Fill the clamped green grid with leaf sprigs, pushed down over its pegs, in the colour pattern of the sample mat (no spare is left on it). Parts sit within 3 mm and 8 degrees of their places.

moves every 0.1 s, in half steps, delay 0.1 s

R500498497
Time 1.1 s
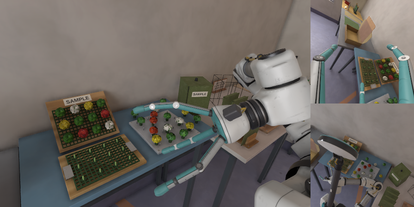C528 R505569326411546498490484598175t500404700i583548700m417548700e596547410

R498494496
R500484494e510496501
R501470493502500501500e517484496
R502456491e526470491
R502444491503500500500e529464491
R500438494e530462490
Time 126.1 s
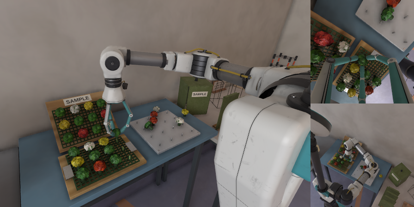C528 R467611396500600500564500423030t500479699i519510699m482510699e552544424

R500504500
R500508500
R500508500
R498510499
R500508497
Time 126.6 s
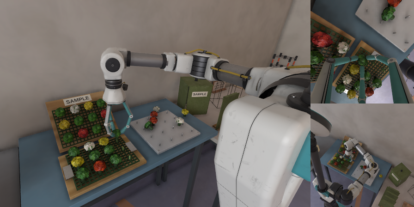C528 R467613397500600500564500423030t500479699i519510699m482510699e552545424

hold
R500500497
hold
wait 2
R500502497i491495498
R500506497t500515495i482490494m518489493
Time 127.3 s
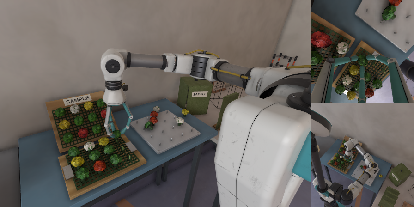C528 R467613397499600500564500423030t500479699i519510699m482510699e552546424

R500512497t500521493i474485490m526485490
R500518497t500524491i470482487m530483487
R500524497t500525490i466479484m533481484
R503530497t500528489i463477482m536479482
R501534498t500527490i462477481
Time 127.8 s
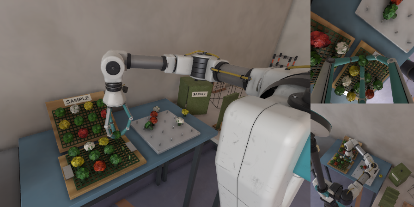C528 R467616397499600500564501423027t500481697i518511698m483509698e552547424

R501532498
R501526498m537480482
R503528497
hold
hold
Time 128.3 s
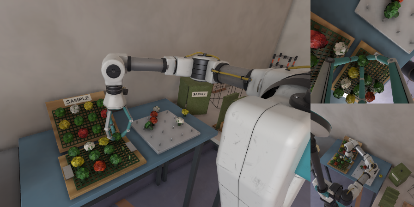C528 R467617397499600500564501423029t500480697i519510698m482509698e553548423

R501518498500500497500
R501510498
R503502497
R503498497t500522493i469483488m530484488
R503496497t500508498i489494497m511494497
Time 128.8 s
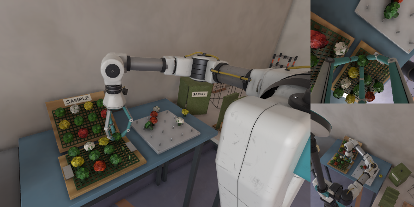C528 R467617397500600500564500423031t500479697i520511698m481509698e552548423

R503496497t500499500i499500500m501500500
R501496496i500500499m500501500
R501494496t500499500i501500500m500501500
Rt500499500i501501500m499501500
R503492497m499501499
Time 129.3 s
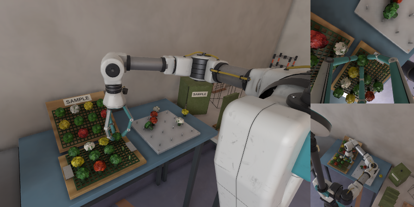C528 R467617397500600500564500423037t500476698i523512699m478511699e552547423

R501486498t500499499
R501478498
R500466497i501500499
R500458497t500496501i504502500m496503501
R503456503500496500500t500494502i505503500m495504501
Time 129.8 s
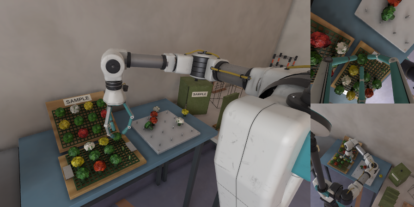C528 R468612397500600500564500423041t500474697i524513699m477512698e552545424

R511462512500490500500t500494502i504503501
R526476531500478500500
R538488547500468500500m499501501
R549496562500460500500
R556498570500458500500
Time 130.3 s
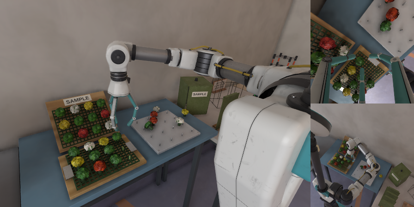C528 R473607403500600500574500433051t500468699i528516700m472515700e557542426

R557498574500456500500m500501500
R559498576500456500500t500499500
R557498574501456498500
R559498573501456498500
R559498573501456498500
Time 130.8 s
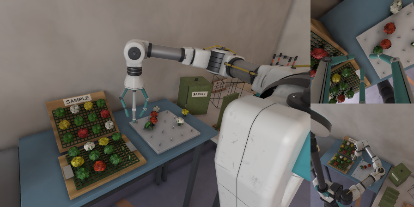C528 R486607421500600500593500464052t500467699i528516700m472516700e575542432

R560498574500456500500
R560498574500454500500
R559498573500454500500
R556502570500456500500
R553508567501458498500
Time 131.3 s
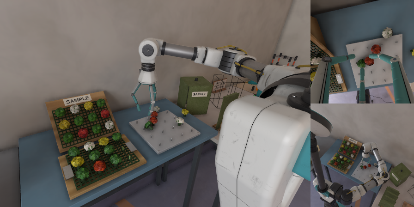C528 R499607437500600499600500497052t500467699i528516700m472516700e588542434

R545514555503464500500
R534516540503472500500
R520512523500482500500
R508508509
hold
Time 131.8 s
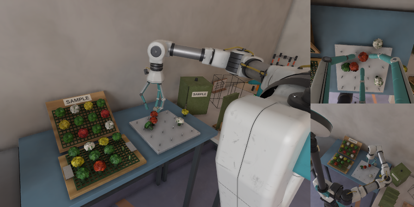C528 R506610446500600500599500516052t500467699i528516700m472516700e594542434

hold
R500498497
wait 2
R500504497
R498510499
R500518500
R500522500
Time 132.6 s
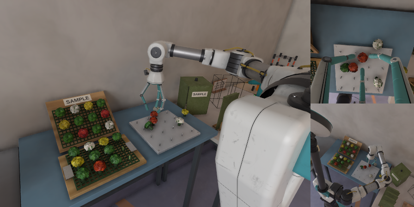C528 R506612447500600500599500517052t500467699i528516700m472516700e594544434

R500524497
R500522497t500502500i497499500m503498500
R500518497t500504500i495498500m505497500
R500512497t500504500
R500506497t500504500i496497500m505497500
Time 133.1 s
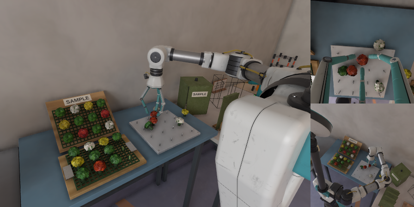C528 R506617447500600500599500517045t500470699i525515699m476514700e595546434

Rt500504500i496497500m505497500
Rt500504500i496497500m505497500
Rt500504500i496498500m505497500
Rt500499500i499500499m501499499
R500496497t500503499i494497498m506496498
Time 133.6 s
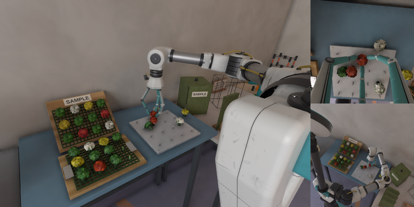C528 R506617447500600500599500517035t500475699i521512700m480511700e595546434

R500486497t500508498i488494496m512493496
R500470497t500510498i488493497m513493496
R500450497
R498438496
R495436490t500508498
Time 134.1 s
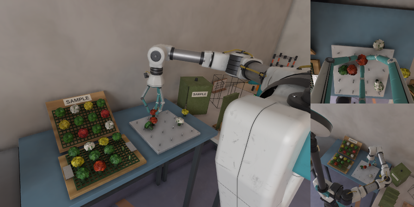C528 R507614447500600500599500517032t500476699i519511699m482511699e595544434

R490442478500502500500
R477460450500506500500
R462476422500510500500e469488499
R449490397501512498500
R441496382501514498500
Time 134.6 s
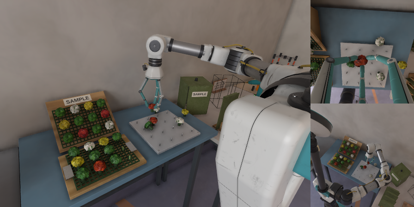C528 R502603438500600500599500513031t500477699i519510699m483510699e589539434

R438498374500514500500
R438498371500514500500
R439498369499514502500
R439498372499514502500
R439498372497514500500
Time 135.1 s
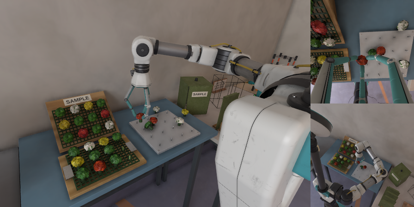C528 R489603411500600500600500502030t500477699i519510699m483510699e573540431

R441502376498514499500
R447512387500514500500
R457524406500512500500i490493497m509494497
R470534437
R482536463499504502500
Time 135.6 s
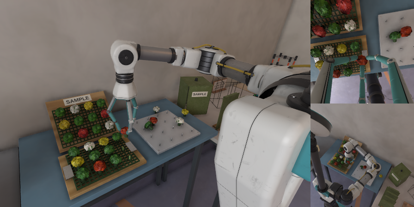C528 R478605389500600500600500493030t500477699i519510699m483510699e558541426

R492528485
R498518493
hold
hold
hold
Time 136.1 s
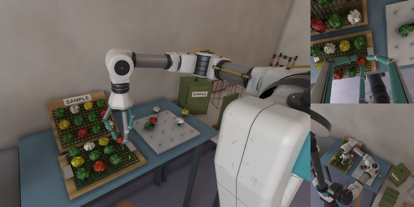C528 R476611385500600499600500491030t500477699i519510699m483510699e555545425

hold
R501500498501500498500
R503502500
R503506500
R501510498
R501510498t500508498m508493497
R500508497
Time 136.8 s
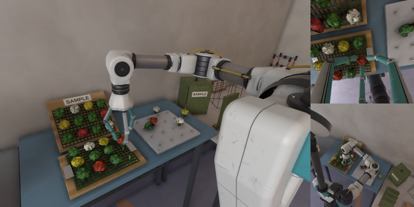C528 R476612385500600500600500491030t500477699i519510699m483510699e555545425

R500504497
hold
hold
hold
R500502497t500516495i481488492m520490493
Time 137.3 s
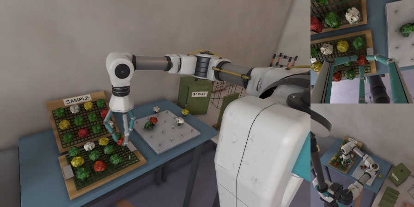C528 R476613385500600500600500491030t500477699i519510699m482509699e555546425

R500506497t500527490i468480484m533482485
R500512497t500531488i463477481m537479482
R500518497i462477481m537478481
R500524497t500528489
R501530496i462478481
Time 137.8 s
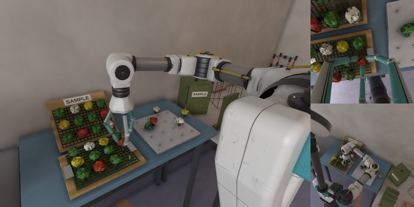C528 R476615385500600500600500491026t500480697i518509698m485509698e555546425

R503534497i462478481m535477482
R500536497t500528490i461479481m537478481
R500528497
R500526497
R501526498
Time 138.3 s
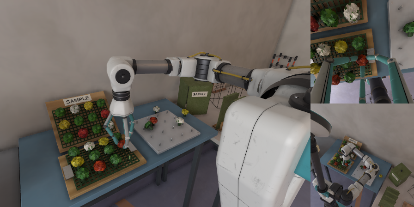C528 R476617385500600500600500491029t500479697i519510698m485510698e555548425

hold
hold
R501518498
R501510498
R503502497
R503498497t500523493i469483488m530482487
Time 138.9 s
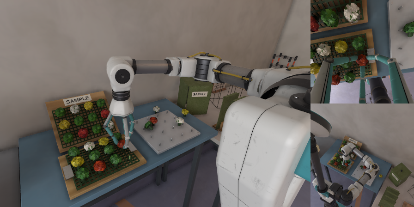C528 R476617385500600500600500491030t500478697i520510698m483511699e555548425

R503496497t500508498i489494497m511494497
Rt500500499i500501500m501500500
R501496498t500499500i501501500m500500499
R500496497t500499500i501501500m499500500
R498494499t500499500i501501500m499501500
